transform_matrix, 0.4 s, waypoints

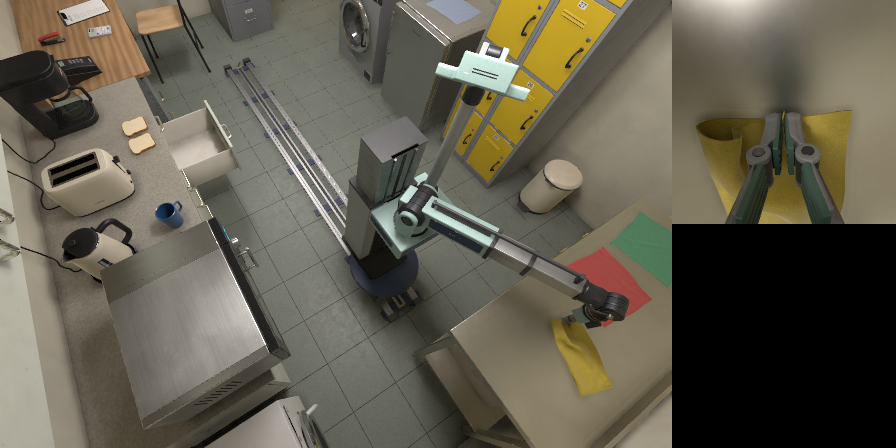R 710 267 877, 1 0 -100, 37 93 0, 2. Base. Camera 441 -641 2154, -38 24 -89, 51 86 1
matrix: -0.929 0.370 0.005 0.710 0.370 0.929 -0.001 0.267 -0.005 0.001 -1.000 0.877; gripper: 0.002
base: 0.000 0.000 0.000

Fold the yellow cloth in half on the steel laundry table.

matrix: -0.929 0.370 0.004 0.723 0.370 0.929 0.000 0.257 -0.004 0.001 -1.000 0.918
base: 0.000 0.000 -0.001
